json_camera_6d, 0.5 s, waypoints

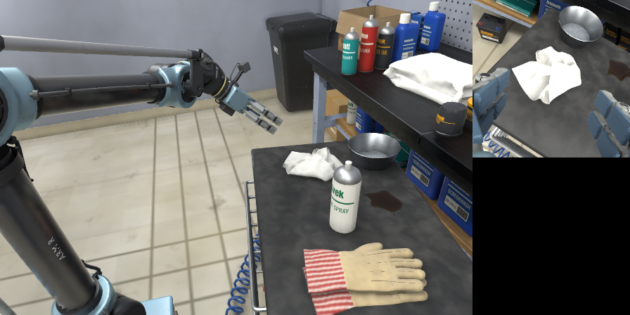R 88 -112 972, 75 41 53, 35 44 -83, 102. Camera 644, -10 -84 -54
{"arm": {"position": [0.088, -0.112, 0.972], "rotation": [0.567, -0.803, -0.183, 0.349, 0.435, -0.830], "gripper": 0.102}}

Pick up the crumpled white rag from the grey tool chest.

{"arm": {"position": [0.211, -0.065, 1.041], "rotation": [0.705, -0.687, -0.175, 0.277, 0.495, -0.824], "gripper": 0.102}}
